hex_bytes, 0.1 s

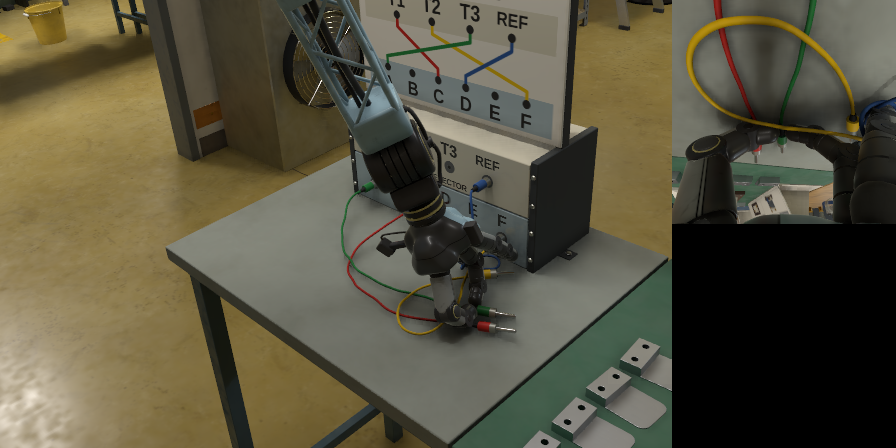R 138 728 911, 36 93 -8, 44 -9 90, 6, tips 0 -18 158, 30 117 164, 0 12 161, -30 119 161. Camera 735, -5 52 85, 99 10 0

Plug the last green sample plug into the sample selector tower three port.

7F880C7A8800800800FFF8008008008007EC80A8008008008007DA81B
